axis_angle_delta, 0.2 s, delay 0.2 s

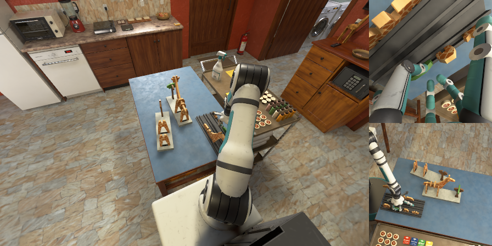R 507 -391 78, 8 -15 -99, -6 -99 15, 28, tips 0 -22 147, 113 -37 129, 13 18 146, -13 18 146, -113 -37 129. Base. Camera 13 153 930, 57 -26 -78, -41 -91 0

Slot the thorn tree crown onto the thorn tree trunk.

position: 0.0 0.0 -0.3; rotation: -0.84 -0.17 0.52 0.2; gripper: 2.8; index: 0.0 0.0 0.0; middle: 0.0 0.0 0.0; ring: 0.0 0.0 0.0; little: 0.0 0.0 0.0
base: 0.0 0.0 0.0
